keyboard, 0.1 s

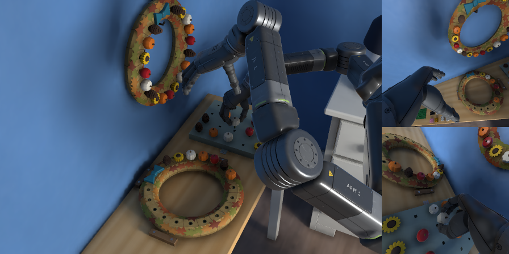R 104 1046 1213, 0 100 0, -98 0 -21, 26, tips 16 25 124, 24 66 125, 6 67 125, -10 40 63, -21 40 57. L 21 657 886, 0 100 0, 97 0 -23, 96, tips 15 12 123, 21 -106 124, 4 -106 125, -13 -107 122, -28 -104 102. Base. Camera 1139, -3 66 75, 100 5 0

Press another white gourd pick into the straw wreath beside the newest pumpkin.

R> a2 r5 s21 x15 little 0 0 -2
